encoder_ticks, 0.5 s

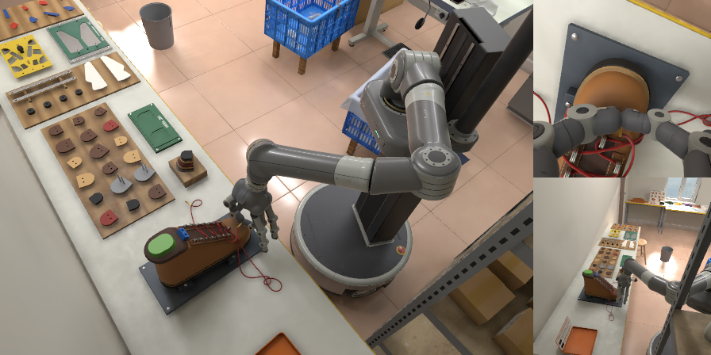R joints -75 84 -79 107 -56 -84 36, 606 228 88, 22 11 -97, -69 72 -7, 0, tips 0 -12 158, 30 100 174, 0 7 160, -30 101 173. Torso joints 866. Base. Camera 701 771 1128, -16 -55 -82, -98 21 5
1191,2999,1147,3269,1408,1095,2453,0,0,-12,158,30,100,174,0,7,160,-30,101,173,866,0,0,2048

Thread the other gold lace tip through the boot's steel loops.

1196,3016,1160,3276,1423,1103,2413,0,0,-9,157,30,101,173,0,2,157,-30,101,173,866,0,0,2048
